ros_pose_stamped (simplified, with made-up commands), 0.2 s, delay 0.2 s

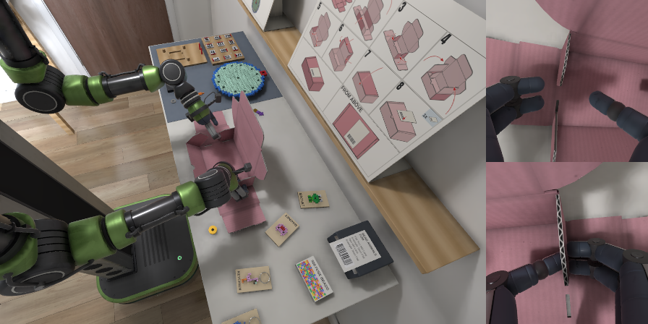R 473 -99 13, 46 0 -89, 1 -100 0, 0, tips 0 -8 127, 12 7 129, -12 7 131. L 449 107 70, 41 -11 -91, 4 -99 14, 47, tips 0 32 129, 12 -31 131, -12 -32 131. Base. Camera 346 -415 723, 20 49 -85, 95 -32 3
right_pose: {position: {x: 0.4734, y: -0.0993, z: 0.0131}, orientation: {x: 0.972, y: 0.003, z: 0.237, w: 0.001}}
right_gripper: {position: 0.0000}
right_thumb: {thumb_x: 0.0000, thumb_y: -0.0077, thumb_z: 0.1275}
right_index: {index_x: 0.0115, index_y: 0.0069, index_z: 0.1293}
right_middle: {middle_x: -0.0115, middle_y: 0.0067, middle_z: 0.1306}
left_pose: {position: {x: 0.4485, y: 0.1072, z: 0.0700}, orientation: {x: 0.976, y: 0.037, z: 0.206, w: 0.066}}
left_gripper: {position: 0.0466}
left_thumb: {thumb_x: 0.0000, thumb_y: 0.0323, thumb_z: 0.1294}
left_index: {index_x: 0.0115, index_y: -0.0312, index_z: 0.1308}
left_middle: {middle_x: -0.0115, middle_y: -0.0316, middle_z: 0.1306}
base: {forward: 0.0000, left: 0.0000, turn_left: 0.000}

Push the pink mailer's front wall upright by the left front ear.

right_pose: {position: {x: 0.4724, y: -0.0993, z: 0.0092}, orientation: {x: 0.973, y: 0.003, z: 0.232, w: -0.001}}
right_thumb: {thumb_x: 0.0000, thumb_y: 0.0024, thumb_z: 0.1214}
right_index: {index_x: 0.0115, index_y: -0.0021, index_z: 0.1253}
right_middle: {middle_x: -0.0115, middle_y: -0.0073, middle_z: 0.1197}
left_pose: {position: {x: 0.4103, y: 0.0862, z: 0.1113}, orientation: {x: 0.966, y: 0.098, z: 0.145, w: 0.191}}
left_gripper: {position: 0.0463}
left_thumb: {thumb_x: 0.0000, thumb_y: 0.0323, thumb_z: 0.1293}
left_index: {index_x: 0.0115, index_y: -0.0313, index_z: 0.1307}
left_middle: {middle_x: -0.0115, middle_y: -0.0315, middle_z: 0.1304}
